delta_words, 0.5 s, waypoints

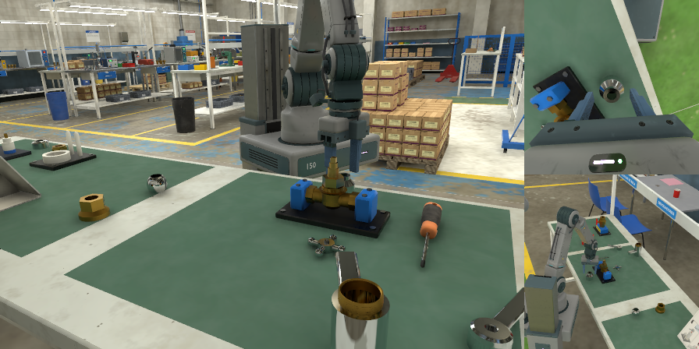R 165 263 789, 0 100 0, 78 0 62, 66. Base. Camera 325, -1 32 95, 100 4 0

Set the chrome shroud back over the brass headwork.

R down 39 B500500500
